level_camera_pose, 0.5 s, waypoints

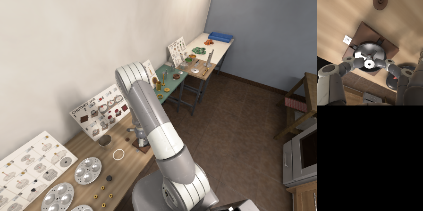R -121 923 483, 1 100 0, 5 0 100, 22, tips 0 -25 158, 30 125 157, 0 20 161, -30 124 157. Base. Camera 975, 0 74 67, 100 0 0
R470731371501600500505500600022t500500500i500500500m500500500r500500500 B500500500

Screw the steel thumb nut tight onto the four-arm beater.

R470731371501600500508500600004t500508496i500491507m500486492r500493506
